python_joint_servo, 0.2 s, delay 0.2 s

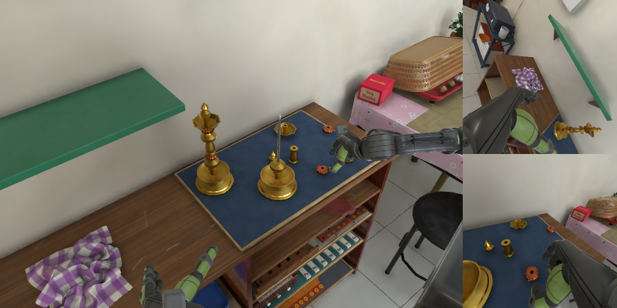R joints 30 65 -43 127 22 -85 122, 471 -321 69, 43 25 -87, 49 -87 -1, 31, tips 15 15 108, 16 79 109, 6 43 75, -10 40 66, -21 39 60. L joints -11 67 46 140 -106 70 -55, 407 301 332, 61 -76 -24, -64 -65 41, 96, tips 15 12 123, 21 -106 124, 4 -106 125, -13 -107 122, -28 -104 102. Torso joints 378. Base. Camera 110 454 841, 54 -52 -66, -73 -68 -6
right.servo_j([0.528, 1.126, -0.753, 2.211, 0.381, -1.492, 2.130])
right.gripper.move(0.031)
right.move_thumb(0.015, 0.015, 0.108)
right.move_index(0.016, 0.079, 0.109)
right.move_middle(0.006, 0.043, 0.075)
right.move_ring(-0.010, 0.040, 0.066)
right.move_little(-0.021, 0.039, 0.060)
left.servo_j([-0.192, 1.163, 0.796, 2.443, -1.857, 1.217, -0.964])
left.gripper.move(0.096)
left.move_thumb(0.015, 0.012, 0.123)
left.move_index(0.021, -0.106, 0.124)
left.move_middle(0.004, -0.106, 0.125)
left.move_ring(-0.013, -0.107, 0.122)
left.move_little(-0.028, -0.104, 0.102)
torso.move(0.378)
base.move(0.000, 0.000, 0.000)

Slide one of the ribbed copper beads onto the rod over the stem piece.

right.servo_j([0.492, 1.148, -0.749, 2.215, 0.357, -1.504, 2.178])
right.gripper.move(0.032)
right.move_thumb(0.015, 0.014, 0.108)
right.move_ring(-0.010, 0.040, 0.067)
left.servo_j([-0.192, 1.164, 0.796, 2.442, -1.857, 1.217, -0.963])
